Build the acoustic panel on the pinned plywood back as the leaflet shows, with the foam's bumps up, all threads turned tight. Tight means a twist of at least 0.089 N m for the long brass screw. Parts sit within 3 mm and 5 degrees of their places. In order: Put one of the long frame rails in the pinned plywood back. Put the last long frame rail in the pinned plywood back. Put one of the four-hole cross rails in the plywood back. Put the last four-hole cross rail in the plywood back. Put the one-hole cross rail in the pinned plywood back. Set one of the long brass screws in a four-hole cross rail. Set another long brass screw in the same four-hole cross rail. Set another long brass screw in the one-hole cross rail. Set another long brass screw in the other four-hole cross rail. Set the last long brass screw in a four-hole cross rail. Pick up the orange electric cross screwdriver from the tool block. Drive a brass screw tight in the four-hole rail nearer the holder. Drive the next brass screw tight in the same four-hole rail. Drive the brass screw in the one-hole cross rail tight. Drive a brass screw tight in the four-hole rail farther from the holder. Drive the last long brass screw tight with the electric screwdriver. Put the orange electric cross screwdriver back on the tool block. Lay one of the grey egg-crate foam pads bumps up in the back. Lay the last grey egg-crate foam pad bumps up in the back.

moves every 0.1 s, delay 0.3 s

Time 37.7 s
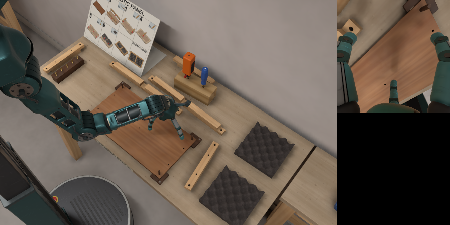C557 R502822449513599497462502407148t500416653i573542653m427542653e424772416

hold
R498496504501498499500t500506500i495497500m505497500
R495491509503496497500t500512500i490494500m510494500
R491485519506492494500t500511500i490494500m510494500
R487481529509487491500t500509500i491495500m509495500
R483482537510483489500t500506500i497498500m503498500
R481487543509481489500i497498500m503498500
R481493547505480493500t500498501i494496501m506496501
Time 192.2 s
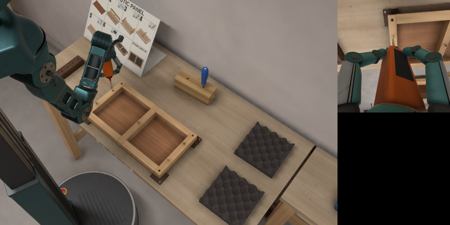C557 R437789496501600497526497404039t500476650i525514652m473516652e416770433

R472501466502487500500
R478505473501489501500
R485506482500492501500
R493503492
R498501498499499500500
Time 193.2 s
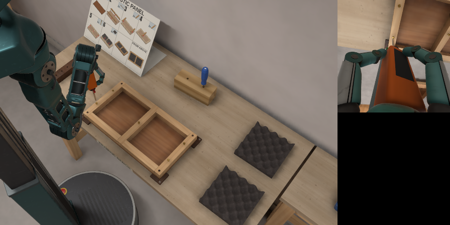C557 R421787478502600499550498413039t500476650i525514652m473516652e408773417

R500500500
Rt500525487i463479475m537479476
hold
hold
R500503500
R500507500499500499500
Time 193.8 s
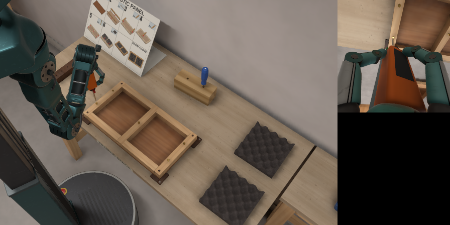C557 R421788478502600499550498413039t500476650i525514652m473516652e408773417

R500506500
R500503500
R500502499
R500503499
R500504500
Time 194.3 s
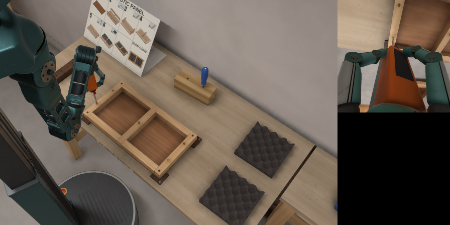C557 R421790478503600498550497413039t500476650i525514652m473515652e407773416

R500505500
R500507500
R500508500
R500509500
hold
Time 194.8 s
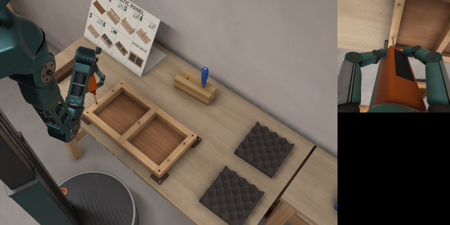C557 R421791478503600499550497413039t500476650i525514652m473515651e407773415

R500509499m536479478
hold
R500509499
R500510500
hold
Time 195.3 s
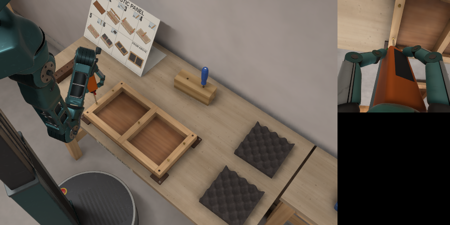C557 R421792478503600499550497413039t500476650i525514652m473515651e407773415

R500510499
hold
R500510499
hold
R500510499
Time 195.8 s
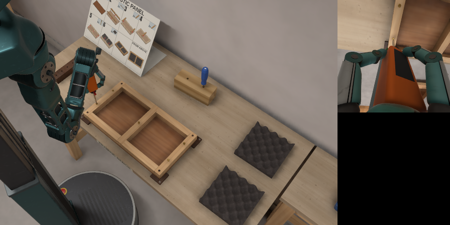C557 R421792478503600499550497413039t500476650i525514652m473515651e407773415

hold
R500510499
hold
R501510499
R500511500
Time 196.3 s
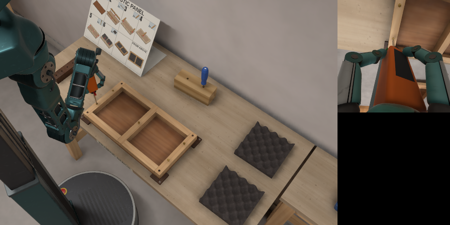C557 R421793478503600499550497413039t500476650i525514652m473515651e406773414

hold
R500510499
hold
hold
hold
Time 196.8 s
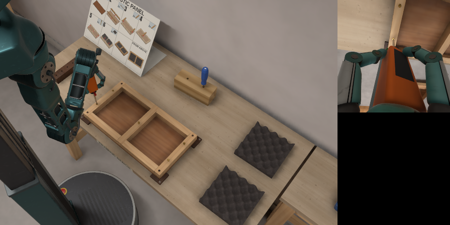C557 R421793478503600499550497413039t500476650i525514652m473515651e406773414

hold
hold
hold
hold
hold
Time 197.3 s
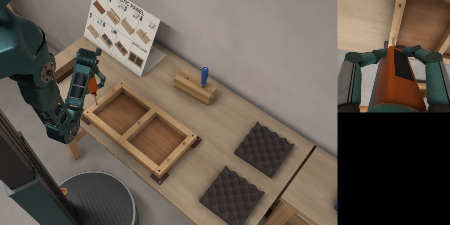C557 R421794478503600499551497414039t500476650i525514652m473515651e406773414

R500504499
R500501499499502501500
R500500499499501501500
R500499499500500500500
R500499499500498500500
R500499499500497500500
